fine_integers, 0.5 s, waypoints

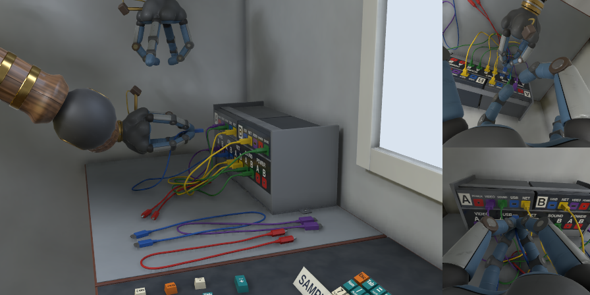R 729 191 956, 100 -3 -7, -7 -74 -67, 1, tips 0 -11 179, 10 0 178, 1 10 179, -11 0 179. L 675 206 1139, 0 0 -100, -92 39 0, 21, tips 0 21 162, 146 0 158, 0 -20 163, -146 0 157. Base. Camera 460 -1056 1209, 27 93 -23, 96 -29 -3
72887,19076,95552,-18682,7498,-17572,80,0,-1052,17865,965,19,17830,55,988,17933,-1135,-45,17911,67514,20625,113905,-17327,26183,-30,2148,0,2080,16236,14574,3,15782,13,-2027,16261,-14625,-8,15735,0,0,0

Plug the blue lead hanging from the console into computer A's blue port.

76703,19138,95135,-18721,7487,-17528,0,0,-57,17273,-438,19,16947,36,-700,16935,460,46,16925,67544,20698,113918,-17324,26193,-37,2132,0,2073,16243,14658,3,15744,13,-2021,16274,-14633,-8,15765,-1,-6,4
